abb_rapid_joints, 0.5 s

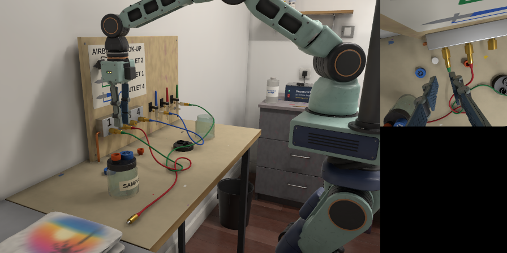R joints -37 51 -14 62 12 68 11, 583 316 150, 1 0 -100, 23 -97 1, 28. Torso joints 378. Base. Camera -136 971 407, 55 -79 -29, -82 -57 0
MoveAbsJ [-37.2,51.4,-14.3,62.0,11.6,67.8,10.7], vmax, fine, tool0;
g_MoveTo 27.5;
Set_torso [377.5];
Set_base [0.0,0.0,0.0];

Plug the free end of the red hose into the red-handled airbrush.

MoveAbsJ [-44.8,45.4,-8.0,71.3,5.8,63.9,-4.0], vmax, fine, tool0;
